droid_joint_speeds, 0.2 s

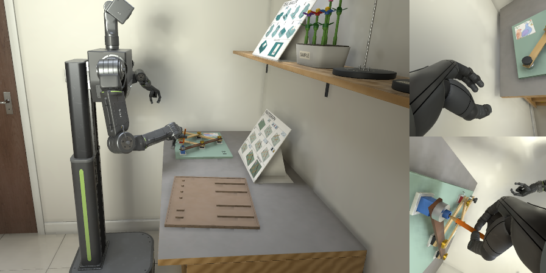R joints 3 17 -41 103 67 -39 -132, 402 82 114, 75 52 -40, -58 82 -1, 0, tips 15 30 91, 16 44 92, 5 38 53, -8 36 47, -18 35 43. L joints -55 27 61 137 48 -70 21, 229 498 225, 1 0 -100, -85 -53 -1, 32, tips 13 -17 105, 20 -61 106, 5 -61 106, -8 -34 55, -18 -33 50. Torso joints 861. Base. Camera 304 -1621 657, 12 95 -30, 99 -11 3

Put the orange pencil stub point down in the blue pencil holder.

[-0.02, 0.02, -0.01, -0.04, 0.06, 0.04, -0.09, 1.00, 0.000, 0.000, 0.000, 0.000, 0.000, 0.000, 0.000, 0.000, 0.000, 0.000, 0.000, 0.000, 0.000, 0.000, 0.000, 0.00, 0.00, 0.00, 0.00, 0.00, 0.00, 0.00, 0.60, 0.000, 0.000, 0.000, 0.000, 0.000, 0.000, 0.000, 0.000, 0.000, 0.000, 0.000, 0.000, 0.000, 0.000, 0.000, 0.000, 0.000, 0.000, 0.00]
